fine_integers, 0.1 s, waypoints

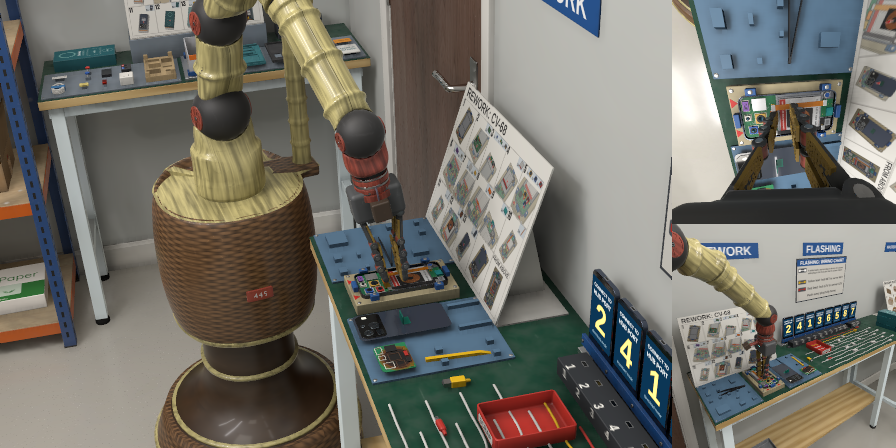R 583 167 852, 2 16 -99, 14 98 16, 19. Base. Camera 2009 -394 1782, -84 27 -48, 34 94 -7
58281,16743,85181,2163,31116,2492,1921,0,0,0

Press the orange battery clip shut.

58137,16712,84536,2388,31080,2416,1935,26,-64,0
